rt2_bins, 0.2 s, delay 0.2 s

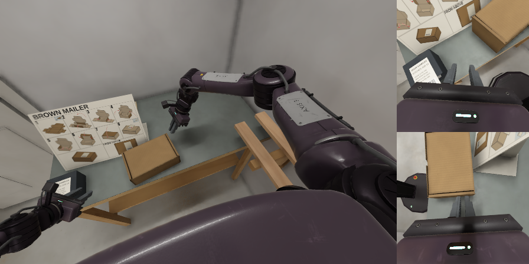R 583 -55 135, -8 49 -87, 98 18 1, 9. L 411 335 131, 59 -22 -78, -55 -82 -19, 30. Base. Head -20 54. Camera 124 -23 736, 54 -20 -81, -34 -94 0

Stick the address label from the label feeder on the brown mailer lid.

0 128 128 128 129 128 128 233 113 149 131 158 101 95 185 128 128 128 128 128
